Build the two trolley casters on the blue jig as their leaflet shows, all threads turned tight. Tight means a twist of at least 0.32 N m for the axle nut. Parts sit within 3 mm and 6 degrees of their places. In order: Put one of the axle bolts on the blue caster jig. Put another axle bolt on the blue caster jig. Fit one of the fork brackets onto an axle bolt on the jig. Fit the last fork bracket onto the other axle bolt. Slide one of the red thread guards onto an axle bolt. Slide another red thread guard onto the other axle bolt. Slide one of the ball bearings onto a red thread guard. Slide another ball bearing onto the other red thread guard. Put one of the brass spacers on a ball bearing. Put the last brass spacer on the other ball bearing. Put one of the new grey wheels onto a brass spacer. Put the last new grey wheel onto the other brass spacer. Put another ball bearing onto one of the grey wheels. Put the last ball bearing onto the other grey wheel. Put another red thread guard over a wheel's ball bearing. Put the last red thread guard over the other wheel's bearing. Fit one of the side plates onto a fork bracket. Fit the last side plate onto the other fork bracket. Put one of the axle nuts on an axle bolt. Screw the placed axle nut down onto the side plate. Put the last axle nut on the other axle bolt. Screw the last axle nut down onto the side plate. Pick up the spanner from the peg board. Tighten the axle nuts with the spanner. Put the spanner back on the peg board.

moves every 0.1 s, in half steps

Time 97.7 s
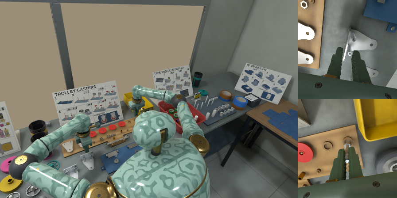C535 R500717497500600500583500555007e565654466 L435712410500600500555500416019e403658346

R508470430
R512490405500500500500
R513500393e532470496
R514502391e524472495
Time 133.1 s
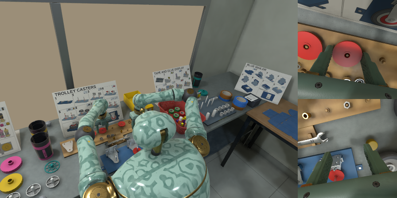C535 R505709462500600499583501555058e576641464 L445727465500600499583500556053e444664393

R492510601
R493514599
R493524593
R493532582
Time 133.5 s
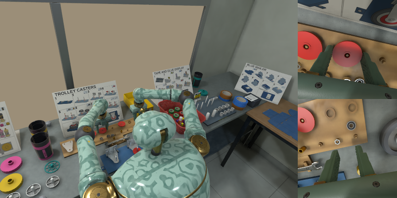C535 R504714483500600499583500555031e573647466 L445727465500600499583500556053e444664393

R496530561
R498524540
R498514519
hold
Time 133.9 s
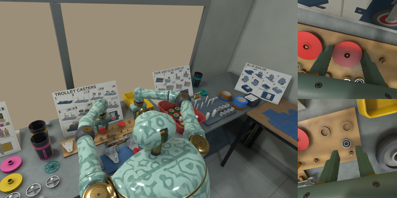C535 R503718490500600499583500555031e570652467 L445727465500600499583500556053e444664393

hold
hold
L501482498
L501462498
